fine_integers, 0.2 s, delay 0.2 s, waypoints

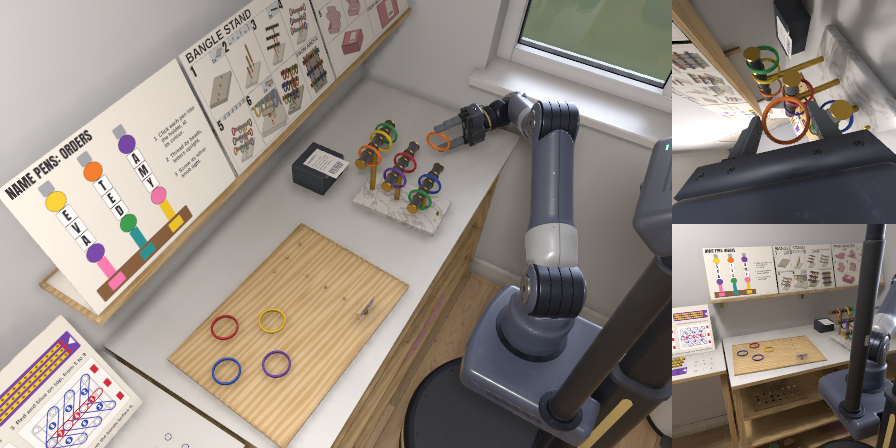R 485 -357 994, 62 74 -26, -18 -18 -97, 66. Base. Camera 90 815 2078, 34 -54 -77, -85 -53 0
48509,-35695,99363,-17362,6569,-4765,6574,0,0,0

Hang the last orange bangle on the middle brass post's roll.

54508,-37204,95093,-16589,8902,-2756,5699,4,-13,-1
